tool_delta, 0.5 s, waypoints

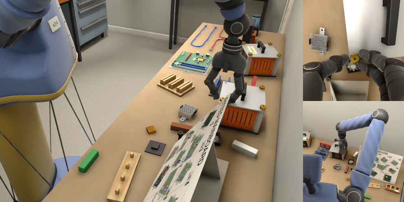R 262 524 784, 0 100 0, 89 0 -46, 20, tips 0 -22 176, 15 20 178, -15 20 178. Base. Camera 662, 0 57 82, 100 -1 0

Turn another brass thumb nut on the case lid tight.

R500500500500500500493t500504500i500496500m500495500 B500500500
